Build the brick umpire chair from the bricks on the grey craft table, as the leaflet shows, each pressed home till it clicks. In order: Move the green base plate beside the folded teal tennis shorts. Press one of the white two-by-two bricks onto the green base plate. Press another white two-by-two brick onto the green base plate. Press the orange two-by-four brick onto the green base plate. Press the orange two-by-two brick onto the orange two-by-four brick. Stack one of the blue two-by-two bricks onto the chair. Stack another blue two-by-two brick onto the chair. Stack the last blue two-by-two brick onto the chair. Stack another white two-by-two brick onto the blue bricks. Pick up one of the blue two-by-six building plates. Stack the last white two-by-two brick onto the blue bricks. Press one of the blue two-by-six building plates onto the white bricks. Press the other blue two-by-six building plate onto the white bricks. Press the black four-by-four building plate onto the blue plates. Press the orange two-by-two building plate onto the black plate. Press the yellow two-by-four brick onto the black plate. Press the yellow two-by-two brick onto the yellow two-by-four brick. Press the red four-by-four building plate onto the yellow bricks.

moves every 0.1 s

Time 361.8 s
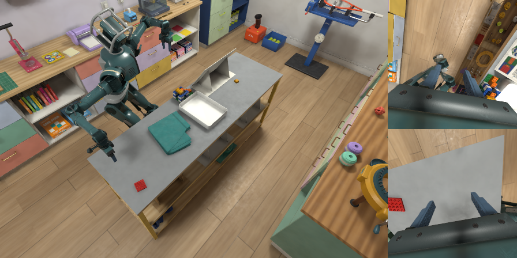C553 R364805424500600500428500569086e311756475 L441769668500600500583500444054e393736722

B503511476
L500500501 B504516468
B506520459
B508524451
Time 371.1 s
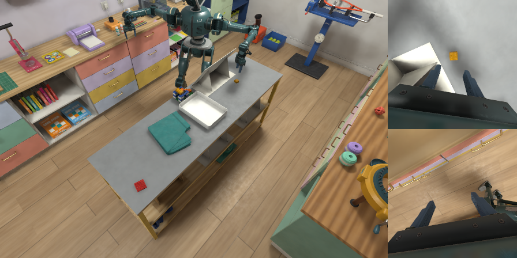C553 R335805779500600500581500559086e396756823 L596796635500600501522501403054e627744704

L501547499499482500500
L500539500500486500500
L500528500500490500500
L500515501
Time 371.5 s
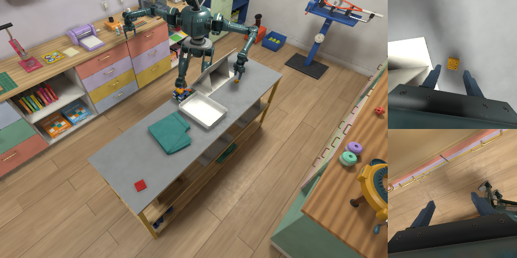C553 R335805779500600500581500559086e396756823 L597817635500600501547501412054e626745702

hold
hold
hold
L500500499500499500500
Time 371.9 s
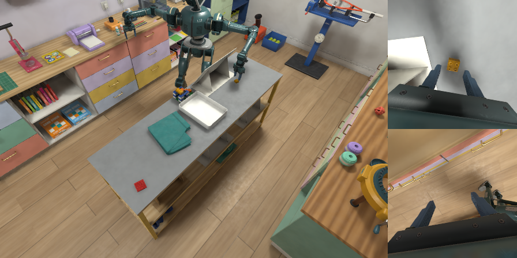C553 R335805779500600500581500559086e396756823 L597818635500600501548501412054e626745702

hold
L500500500
L500502500
L501510500
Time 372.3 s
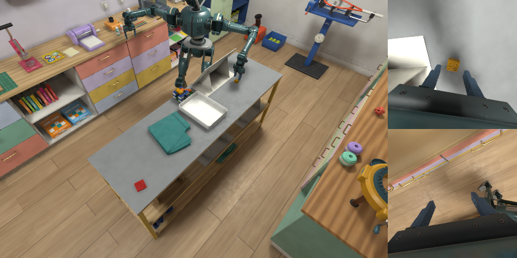C553 R335805779500600500581500559086e396756823 L597819635500600501549500413054e626745702

L503518500500499500500
L502518500
L501514500
L500509500
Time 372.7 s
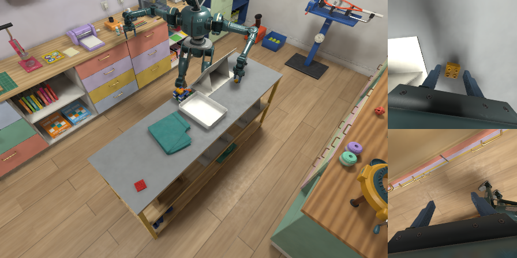C553 R335805779500600500581500559086e396756823 L597826635500600501549501413054e626746700

L500505500
L500502500
hold
L500500500500500500468
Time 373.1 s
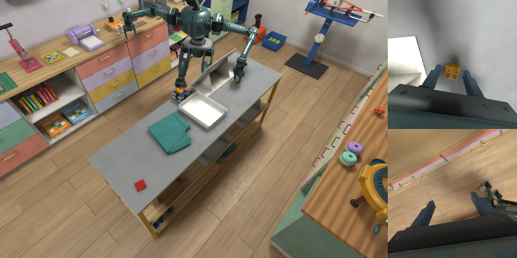C553 R335805779500600500581500559086e396756823 L597827635500600501549500413054e625746700

hold
hold
hold
hold
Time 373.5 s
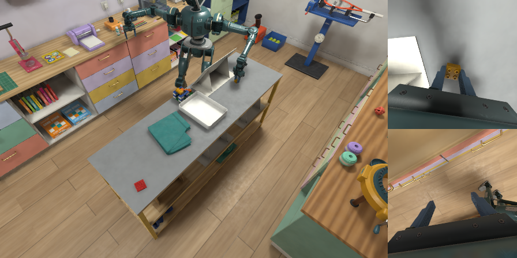C553 R335805779500600500581500559086e396756823 L597827635500600501549500413031e625746700

hold
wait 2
L500492500
L500482500500501500500
L499466500500504500500
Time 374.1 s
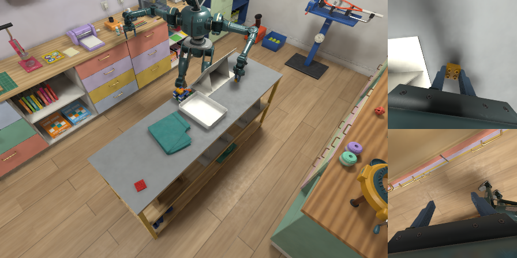C553 R335805779500600500581500559086e396756823 L597823635500600500549500413031e626746701

L499453500500508500500
L498445500500510500500
L497442501500511500500
L494441502501511500500
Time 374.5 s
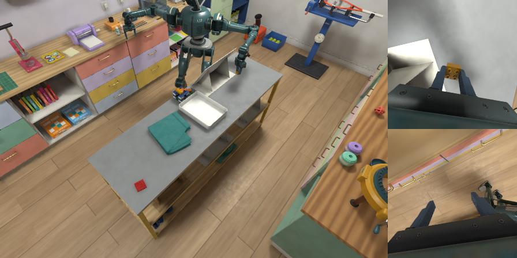C553 R335805779500600500581500559086e396756823 L596800635500600500536500407031e627745704

L492441502501511499500
L489442503501511499500
L485443504500511500500e492485487
L479446505500511500500e491481486
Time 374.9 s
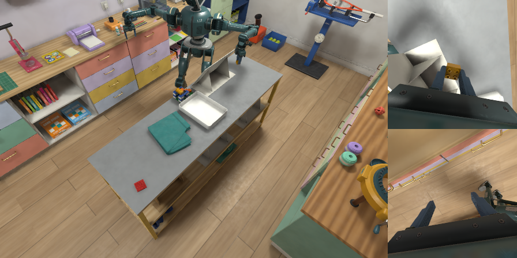C553 R335805779500600500581500559086e396756823 L591774636500600500520500402031e625740700

L473449507501511500500
L465457510501511500500
L457467512500511500500
L449481514500511500500
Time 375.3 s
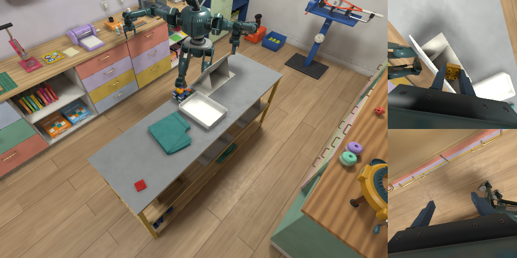C553 R335805779500600500581500559086e396756823 L576754640500600500503500400031e620731692

L445494516500511500500
L444505516501511500500
L446513515501510501500e481488482
L454523513500510501500
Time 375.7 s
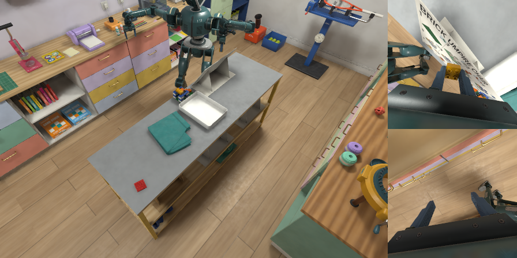C553 R335805779500600500581500559086e396756823 L551755646501600501487501401031e611725683

L466530510500509501500
L480531506501507501500
L490527503500505501500
L497515501
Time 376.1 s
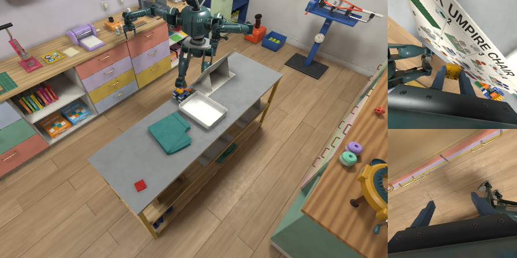C553 R335805779500600500581500559086e396756823 L541767649501600501475501403031e608727679

L499505500500501501500
hold
hold
hold
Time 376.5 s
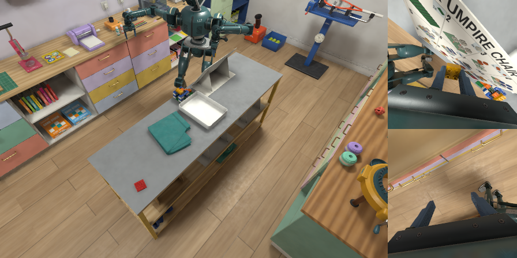C553 R335805779500600500581500559086e396756823 L541769649500600501475501403031e608728679

B501498504
B503495511
B505492519
B507488527
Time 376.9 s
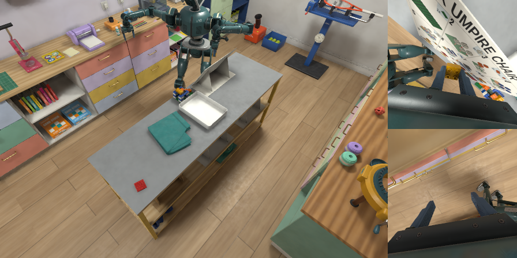C553 R332805771500600500578500562086e392756818 L543769650500600501479501402031e609728682

B508485534
B510482541
B512479547
B514477553
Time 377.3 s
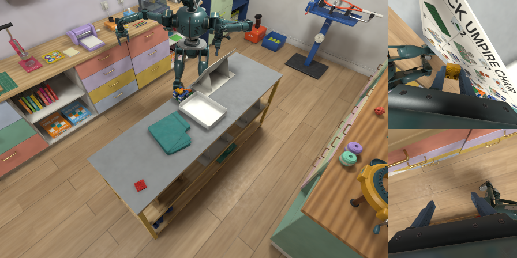C553 R322805746500600500570500572086e377756802 L547769654500600500492500400031e609728693

L500500500 B515475559
B516473564
B518470569
B520469573
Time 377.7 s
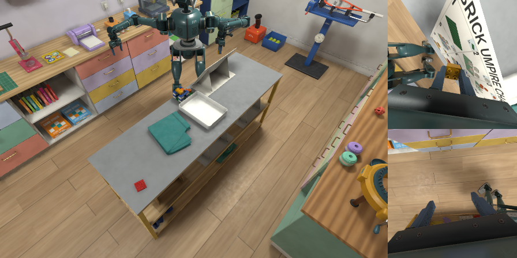C553 R315805704500600500553500585086e358756772 L554769661499600500512500401031e607728711

B520468575
B521467578
B521466581
B521466581
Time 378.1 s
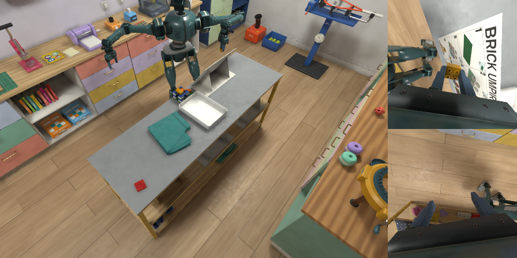C553 R318805655500600500531500595086e343756731 L560769670499600500536500407031e599728731

B522465582
B522465581
B521466579
B520467577
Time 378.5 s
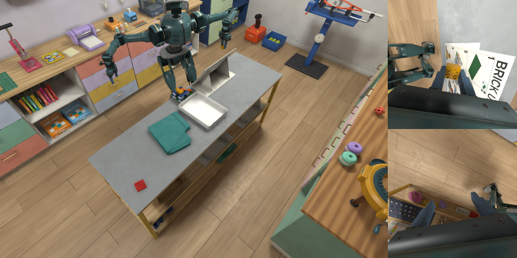C553 R333805606500600501507499600086e338756685 L564769681499600500558500419031e586728750

B520469574
B519470572
B517471567
B516473562
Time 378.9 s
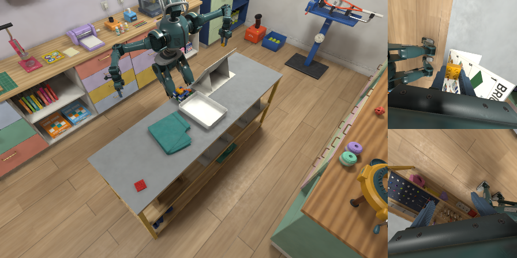C553 R355805568500600501485499599086e343756646 L565769691499600500574501433031e571728763

B515475557
B513478552
B511481546
B510484538
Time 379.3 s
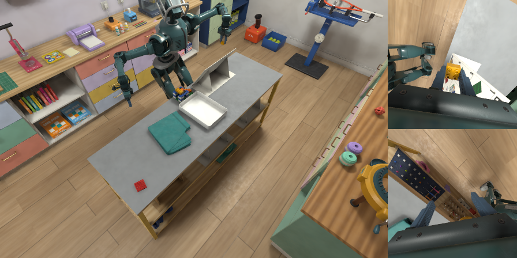C553 R376805544500600501470499595086e353756618 L564769698499600500584501445031e558728771

B508486531
B506489523
B504493516
B502497509
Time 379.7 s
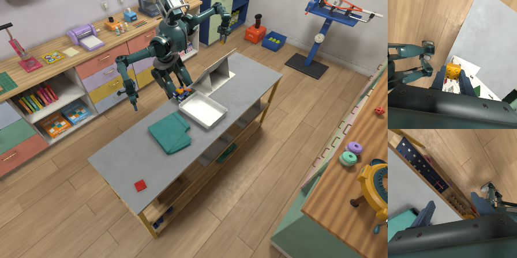C553 R386805535500600501464499593086e359756605 L564769701499600500587501451031e552728773

hold
hold
hold
hold
hold
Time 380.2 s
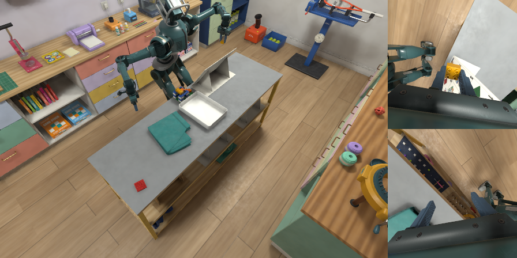C553 R386805535500600500464500593086e360756604 L564769701499600500587501451031e552728774

B499499502
B496496509
B492491520
B488485530
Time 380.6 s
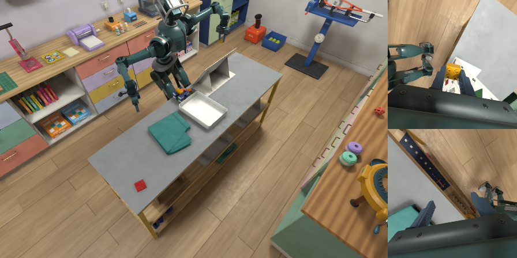C553 R389805531500600500460500592086e360756601 L560769705499600500589501455031e547728776

B485480540
B482476548
B479472556
B476469562
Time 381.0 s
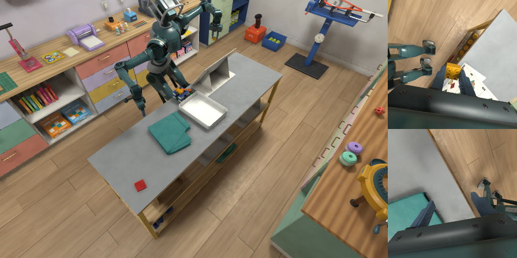C553 R402805518500600500446500584086e362756584 L544769716499600500595501469031e522728784

B474466569
B473464573
B472462575
B472462576
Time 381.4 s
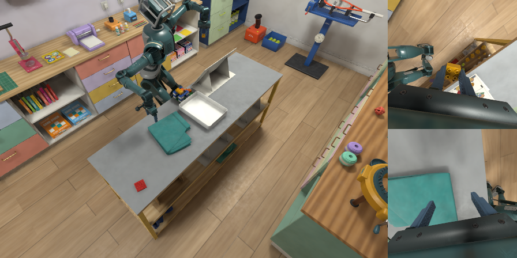C553 R424805504500600500429500570086e370756559 L518769728499600500600500491031e482728790

B472462576
B473462575
B473463573
B474466569
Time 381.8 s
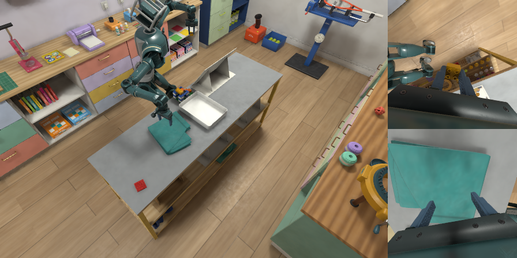C553 R450805494500600500414500552086e384756536 L489769734500600500599500514031e440728786

B477469563
B479472556
B482476548
B485481539
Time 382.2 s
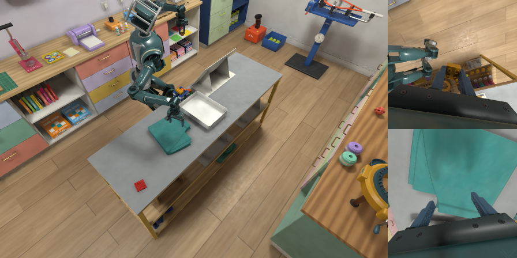C553 R467805491500600500408500538086e399756521 L471769734500600500596500529031e410728777

B488486531
B492491521
B496495510
hold
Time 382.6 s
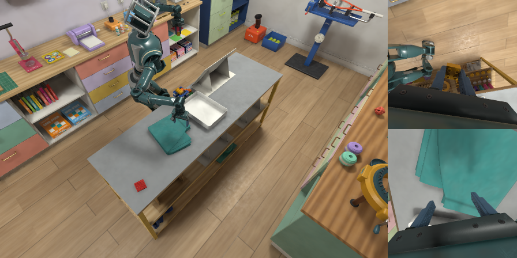C553 R475805491500600500405500532086e405756515 L462769734500600499594500535031e398728772

hold
hold
hold
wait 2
B495498500
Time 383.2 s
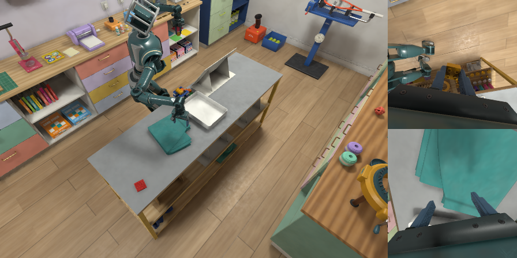C553 R475805491500600500405500532086e405756516 L462769734500600499594501535031e399728772

B488494500
B480489500
B472485500
B464482500
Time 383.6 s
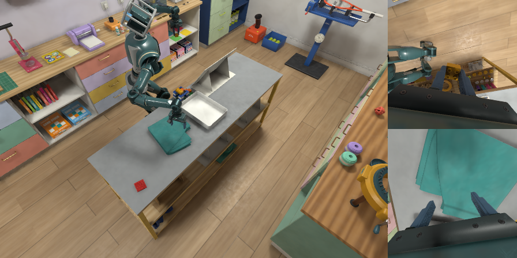C553 R469805484500600500405500532086e399756509 L456769727499600499594501535031e392728765

B458479500
B453476500
B448473501
B444471501
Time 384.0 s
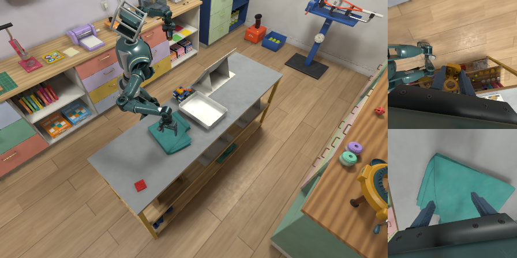C553 R454805467500600500405500532086e383756492 L440769710499600499594501535031e377728748

B441470500
B440469500
B440469500
B441469500
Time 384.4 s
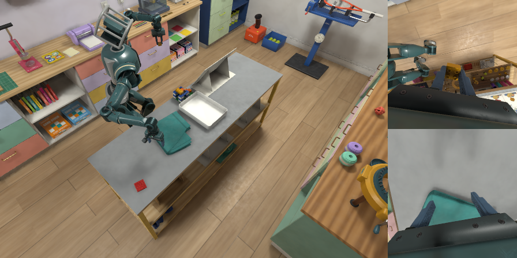C553 R436805448500600500405500532086e363756470 L422769691500600499594501535031e356728726

B442470500
B444472501
B448474501
B452475500
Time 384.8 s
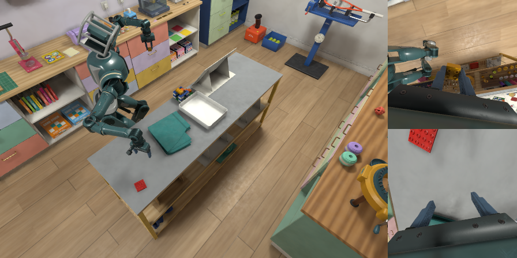C553 R414805425500600500405500532086e344756449 L401769668500600500593500536031e337728705

B458478500
B464482500
B471485500
B479489500
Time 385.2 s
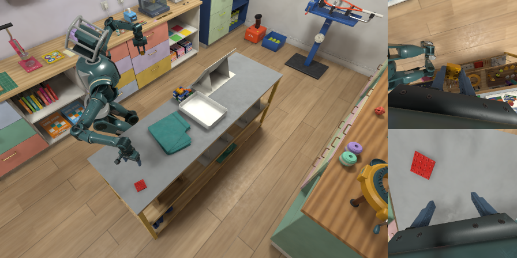C553 R402805411500600500405500532086e331756435 L388769654500600500593500536031e324728691

B487493500
hold
hold
hold
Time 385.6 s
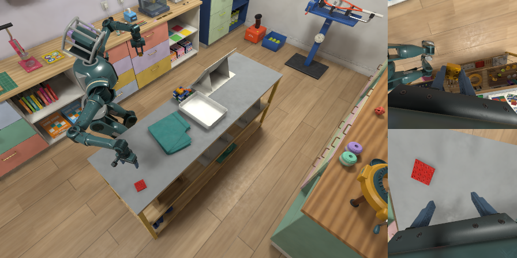C553 R400805408500600500405500532086e329756433 L386769651500600500593500535031e322728689

hold
hold
hold
hold
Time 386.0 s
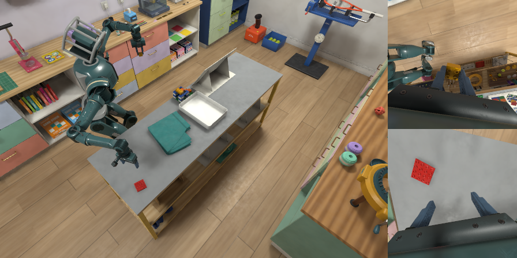C553 R400805408500600500405500532086e329756433 L386769651500600499593501536031e322728689

R505497490500508500500
R511497479500517500500
R518506470500524500500
R522517464500528500500e534500494
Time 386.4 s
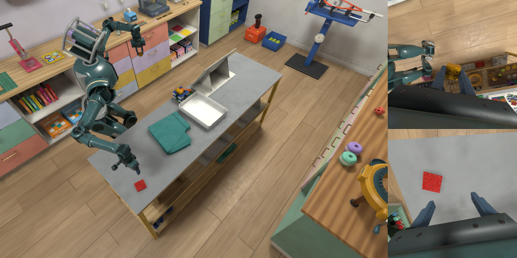C553 R406806398499600500418499557086e336754431 L386769651500600499593501535031e322728689

R521522463500529500500e538502495
R519523466500527500500e537503498
R515522474499522500500
R510518483499517499500
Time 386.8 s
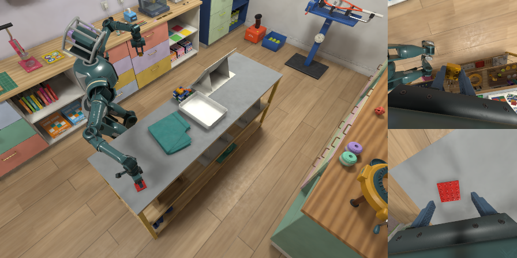C553 R413815386499600501442499582086e353755430 L386769651500600499593501535031e322728689

R504510491499510499500
R501503497
hold
hold
R499513500
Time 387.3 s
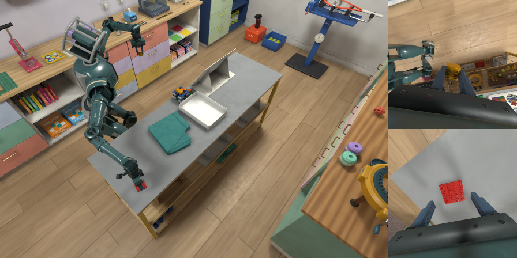C553 R414818384500600500449500586086e355755430 L386769651500600499593501536031e322728689

R498525500
R499525500
R500518500
R500510500
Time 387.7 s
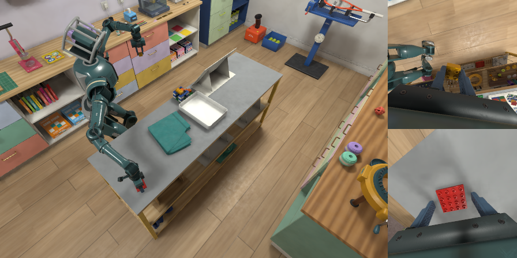C553 R413827384500600500449500586086e356757430 L386769651500600499593501535031e322728689

R500505500
hold
hold
R500501500500500500468
